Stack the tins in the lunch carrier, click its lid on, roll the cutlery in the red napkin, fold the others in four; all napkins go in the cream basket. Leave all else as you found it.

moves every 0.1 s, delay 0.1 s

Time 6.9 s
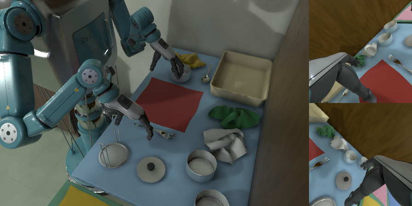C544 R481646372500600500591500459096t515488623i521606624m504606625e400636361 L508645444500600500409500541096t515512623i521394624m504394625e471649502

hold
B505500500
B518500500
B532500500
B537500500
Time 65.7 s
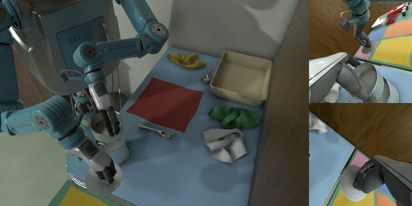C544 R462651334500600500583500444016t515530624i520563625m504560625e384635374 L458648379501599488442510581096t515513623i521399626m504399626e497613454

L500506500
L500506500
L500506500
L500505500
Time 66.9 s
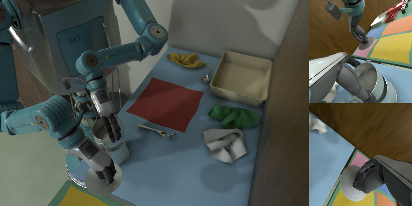C544 R462651334500600500583500444016t515530624i520563625m504560625e384635374 L458656379500599488442510581096t515513623i521399626m504399626e496615455

L500505500
L500505500
L500505500
L500505500
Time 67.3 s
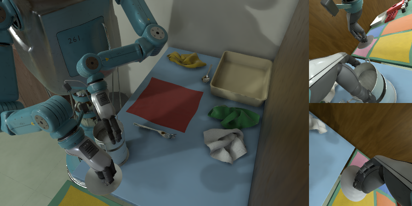C544 R462651334500600500583500444016t515530624i520563625m504560625e384635374 L458658379501599488442510581096t515511623i521398625m504398626e496617456

L500505500
L500504500
L500504500
L500504500
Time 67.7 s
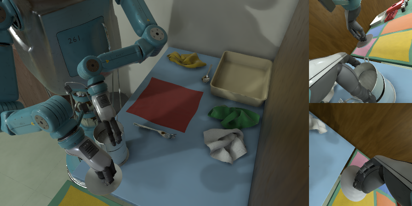C544 R462651334500600500583500444016t515530624i520563625m504560625e384635374 L458660379500599488442510581096t515511623i521398625m504398626e496617456

L500505500
L500500500
hold
hold
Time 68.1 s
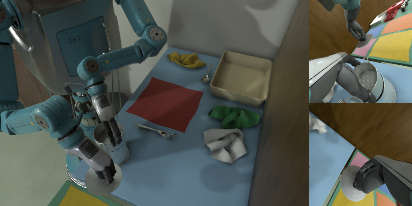C544 R462651335500600500583500444016t515530624i520563625m504560625e384635374 L458660379501599488442510581096t515511623i521397625m504398626e495618456

hold
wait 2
L500501501
Lt500485503m501513501
L500501501
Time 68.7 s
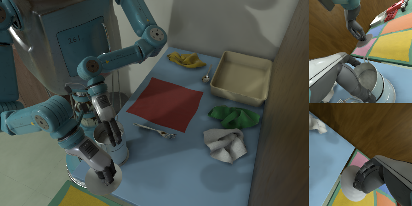C544 R462651334500600500583500444016t515530624i520563625m504560625e384635374 L458660379501599488442510581096t515511623i521398625m504398626e496618456

Ri500489496m500497499 Lt500489503i499504502m500510501
L500501500t500496501i500501500m500503500
Lt500499500i500499499m500499499
Lt500499500i500498499m500498499
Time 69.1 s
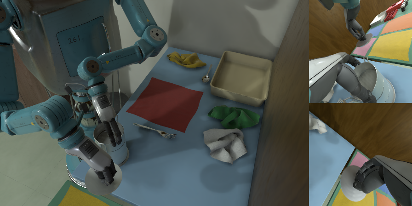C544 R462651334500600500583500444016t515530624i521562625m504560625e384635374 L458661379501599488442510581096t515513622i521397625m504397626e496618456

Lt500501500i500498499m500498500
Lt500502500i500497499m500497500
Lt500505498i500494497m500494498
Lt500510495i500489494m500489494
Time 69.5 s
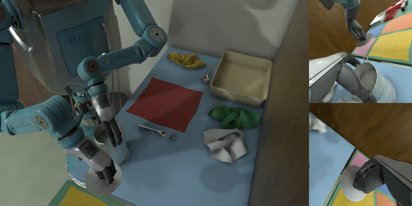C544 R462651334500600500583500444016t515530624i521562625m504560625e384635374 L458661379500599488442510581096t514515622i521394623m504394625e496618456

Lt501511493i500487492m500487492
Lt500507495i500491495m500492495
Li500497498
Lt498501499
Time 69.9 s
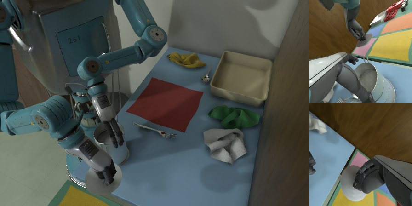C544 R462651334500600500583500444016t515530624i521562625m504560625e384635374 L458660379501599488442510581096t515525617i521382617m504382618e496618456

Lt501500499
hold
hold
Rt502517495
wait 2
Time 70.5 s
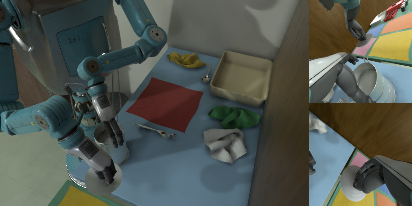C544 R462651334500600500583500444016t515530624i521562625m504560625e384635374 L458661379501599488442510581096t516524616i521383617m504382618e496618456

L500497500
L500493500
L500487500
L500482501
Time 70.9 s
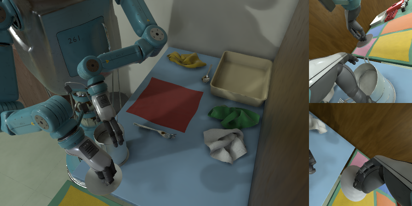C544 R462651334500600500583500444016t515531624i521562625m504560625e384635374 L458659379501599488442510581096t516524616i521383617m504382618e496617456

L502479503e508484496
L507478506501501500500t499499501i500501501m500502502e515478497
L514480513502502500500t499497502i500499500m501500500e520482504
L520484520504502500500t500494502i500503501m500502500e523489512
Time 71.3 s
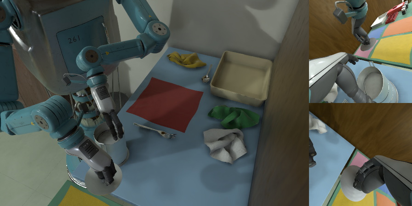C544 R462651334500600500583500444016t515531624i521562625m504560625e384635374 L459651380501599488442510581096t515524616i521383617m504382619e499611455

L525486525505503500500t500497502i500504503m500505503e526492518
L528487527505503500500t500497502i500505503m500504503e528493522
L530489529505503500500m500503503e529493526
L530491530504503500500t500495503i500505503m500505503e528493529
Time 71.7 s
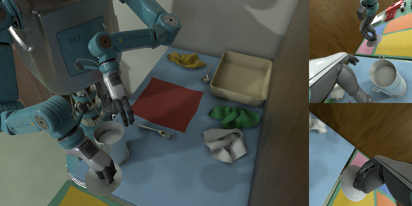C544 R462651335500600500583500444016t515531624i521562625m504560625e384635374 L471644392500600495446504584096t515520619i521387620m504387621e513607465

L530494532503502500500t500492504m500505503e526495532
Rt503517495 L530497533503500500500i500506504m500505503e524496535
L531501535502499500500i500505503m500505502e522498540
L532503536501498500500t500496502i500505503m500506501e521498544
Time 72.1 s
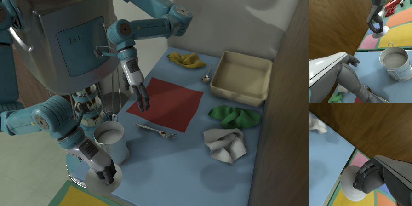C544 R462651335500600500583500444016t515531624i521563625m504560625e384635374 L482641404500600499448501585096t515514622i521391623m504392624e522605476

L533504536i500505502m500506500
L532504536501498500500t500495501i500504501m500505500
L532504537501498500500i500504501m500505500
L532504537500498500500t501496500i500506500m500505500
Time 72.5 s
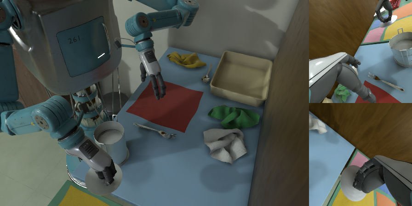C544 R462651334500600500583500444016t516531624i521563625m504560625e384635374 L496643420500600500446500584096t515509624i521397625m504398625e530604496

L532505536500498500500t500494500i500505500m500505500
L531505536500498500500t500494500i500504500m500505500e500487553
L529504533501498500500t500494500i500504500m500505500e498484548
L525503528501498500500t500496501m500502500e496485540
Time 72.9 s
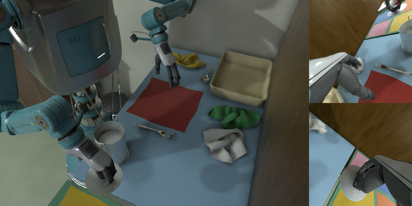C544 R462651334500600500583500444016t516531624i521563625m504560625e384635374 L511645437500600500443500582082t515501624i521404626m504405625e532599525

L518502519t500490501i500507501m500504500
L511501512500499500500t500499500i500499500m500501500
L505500505t500494500i500502500m500502500
L501500502t500504499i500499499m500499500
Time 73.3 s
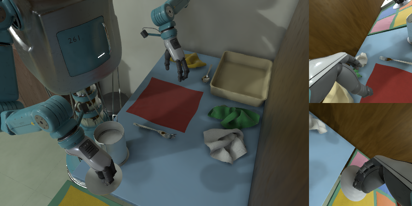C544 R462651335500600500583500444016t516531624i521563625m504560625e384635374 L517646445500600500442500581071t515495625i521409626m504408625e530596533

hold
hold
R500497502500499500500 Lt500502500i500499500
R500495505500497500500
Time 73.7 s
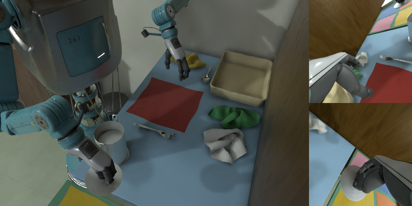C544 R462651334500600500583500444016t516531624i521563625m504560625e384635374 L518646445500600500441500581075t515498624i521408625m504408625e530596534

R499492510500494500500
R499490515500492500500
R498490522500490500500
R497492528500488500500
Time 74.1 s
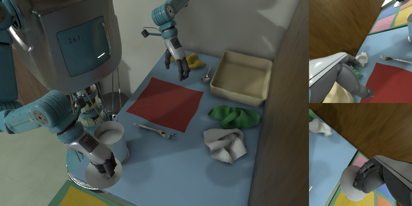C544 R462647340500600500588500452016t516531624i521563625m504560625e382635374 L518646445500600500441500581076t515499624i521407625m504408625e530596534

R497495533500488500500
R497497536500488500500
R497499537501488500500
R496500537501489500500
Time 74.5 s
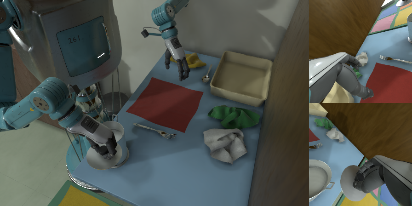C544 R460645354500600499595500468016t516531624i521563625m504560625e379637376 L518646445500600500441500581076t515499624i521407625m504408625e530596534

R496501538501488500500
R497500537500488500500
R497500534500490500500
R498502530500492500500
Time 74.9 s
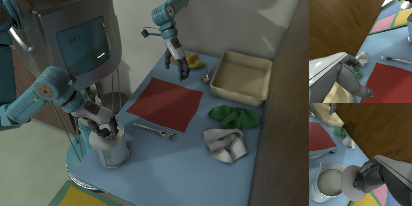C544 R459645370500600499599499485016t516531624i521563625m504560625e378640379 L518646445500600500441500581076t515499624i521407625m504408625e530596534

R499503524501494500500
R499502517501496500500
R499502509
R500502504
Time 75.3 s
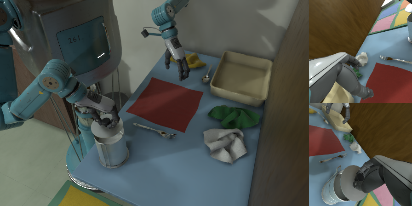C544 R458646379500600500600500493016t516531624i521563625m504560625e377641381 L518646445500600500441500581076t515499624i521407625m504408625e530596534

hold
hold
hold
R500501500
R500502500500500501500
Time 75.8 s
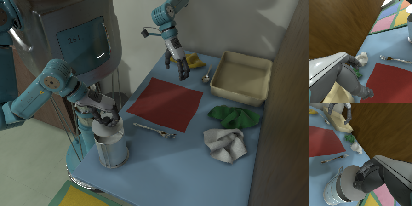C544 R458647380500600500600500493016t516531624i521563625m504560625e377642382 L518646445500600500441500581076t515499624i521407625m504408625e530596534

R500504499
R501505499
R500506499
R500506500t501517495i499488496m500498500
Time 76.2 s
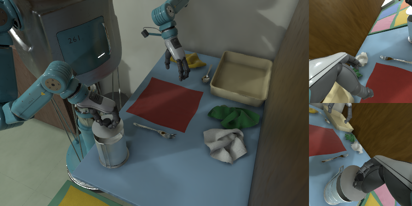C544 R458649380500600500600501493016t516531624i521563625m504560625e377642382 L518646445500600500441500581076t515499624i521407625m504408625e530596534

R500506500
R500506500
R500505500
R500505500
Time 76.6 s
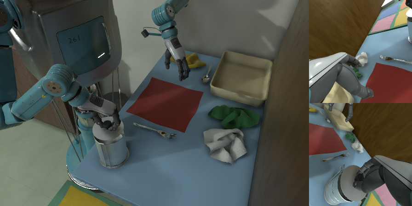C544 R458652380499600500600501493016t515531624i520563625m504560625e375643383 L518646445500600500441500581076t515499624i521407625m504408625e530596534

R500506500
R500505500
R500504500
R499504500
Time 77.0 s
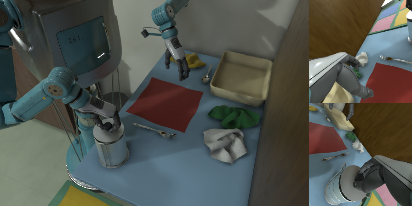C544 R458654380499600500600501493016t515531624i520563625m504560625e374643383 L518646445500600500441500581076t515499624i521407625m504408625e530596534

R499504500
R500503500
R501503500
R500503500
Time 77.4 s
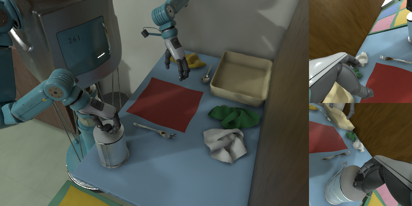C544 R458655380499600500600501493016t515531624i520563625m504560625e373643384 L518646445500600500441500581076t515499624i521407625m504408625e530596534

R500503500
R500503500
R500503500
R500503500
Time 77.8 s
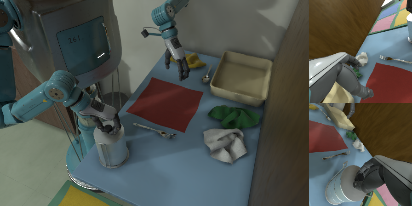C544 R458656380500600500600500493016t515531624i520563625m504560625e373644385 L518646445500600500441500581076t515499624i521407625m504408625e530596534

R500500500
hold
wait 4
Rt501517494i500487496
R500502500t502525490i500482493m501495498
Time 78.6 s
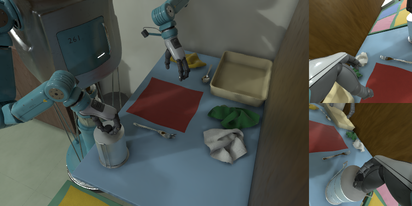C544 R458656380499600500600501493016t515531624i520563625m504560625e373644384 L518646445500600500441500581076t515499624i521407625m504408625e530596534

R500505500t503526490
R500508499t502527489i499480492m501493498
R500510500
R499512500
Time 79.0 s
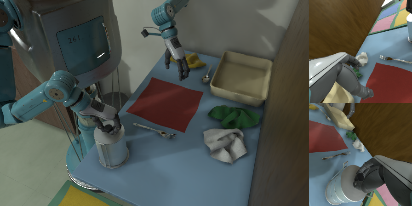C544 R458657380500600500600500493015t516531624i522562625m505560625e373644385 L518645445500600500441500581076t515499624i521407625m504408625e530596534

R499512499t502527490i498483494m500490496
R499513499
hold
R499514499
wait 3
R499513499
hold
hold
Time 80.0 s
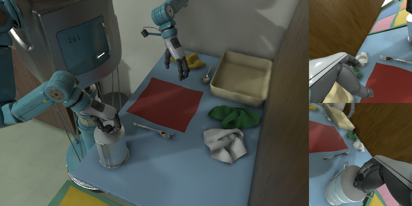C544 R459657380500600500600500493015t515531624i521562624m504559625e373644385 L518646445500600500441500581076t515499624i521407625m504408625e530596534

R500506499t503525491i500484495m500492497
R499509499t503523492i500486495
Rt502521493i500487496m500493497
Rt502520493i499488496
Rt501519494m501494498
